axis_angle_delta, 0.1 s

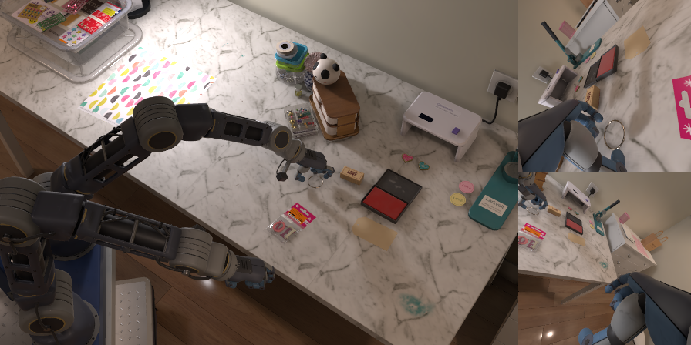R 660 -185 214, 0 0 -100, 100 0 0, 43, tips 13 1 99, 13 77 100, 5 37 63, -9 34 56. L 871 205 13, 0 1 -100, -100 5 0, 34, tips 13 -8 92, 12 -71 93, 5 -37 63, -8 -34 56. Camera 661 -829 1465, 3 60 -80, 99 -13 -6

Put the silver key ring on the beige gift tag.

right position: 0.0 0.0 0.0; rotation: -0.07 -1.00 -0.05 0.1; thumb: -0.1 0.0 0.1; index: 0.0 0.0 0.0; middle: 0.0 0.1 0.0; ring: 0.0 0.1 0.0
left position: -0.1 0.0 -1.1; rotation: -0.43 0.86 -0.27 0.1; gripper: 3.3; thumb: 0.0 0.0 -0.1; index: 0.0 0.0 0.0; middle: 0.0 0.1 0.0; ring: 0.0 0.0 0.0
